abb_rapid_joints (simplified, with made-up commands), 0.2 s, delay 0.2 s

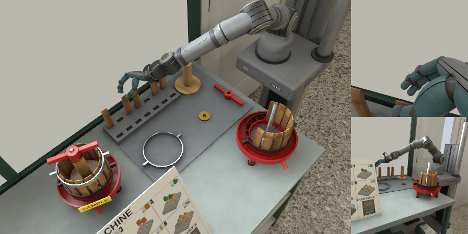R joints -13 51 -42 85 141 -7 -37, 659 -234 141, 75 0 -66, -1 -100 0, 25, tips 12 21 104, 20 58 105, 5 58 105. Torso joints 577. Base. Camera 1014 494 1024, -37 -46 -80, -73 69 -6
MoveAbsJ [-13.3,50.9,-42.2,84.7,140.8,-6.6,-37.4], v10, fine, tool0;
g_MoveTo 24.7;
Set_thumb [12.5,20.7,104.4];
Set_index [20.1,57.6,105.0];
Set_middle [5.3,58.3,105.1];
Set_torso [576.6];
Set_base [0.0,0.0,0.0];

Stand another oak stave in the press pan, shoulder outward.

MoveAbsJ [-14.8,55.8,-44.9,84.1,141.0,-4.0,-34.2], v100, fine, tool0;
g_MoveTo 10.3;
Set_thumb [13.0,28.4,104.4];
Set_index [20.1,51.0,105.0];
Set_middle [5.2,49.9,105.1];
Set_base [0.0,0.1,0.0];
